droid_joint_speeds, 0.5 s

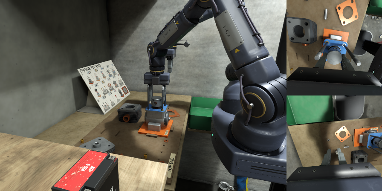R joints -18 11 -24 102 -17 67 1, 410 -292 1051, 0 0 -100, 0 100 0, 21. L joints -50 47 -20 91 -2 55 130, 428 -50 961, 0 0 -100, -100 -7 0, 49. Torso joints 529. Base. Camera 242 742 1242, 29 -91 -31, -95 -30 -1

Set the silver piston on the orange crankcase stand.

[0.00, 0.00, 0.00, 0.00, 0.00, 0.00, 0.00, 0.81, 0.00, 0.00, 0.00, 0.00, 0.00, 0.00, 0.00, 0.42, 0.000, 0.000, 0.000, 0.000]
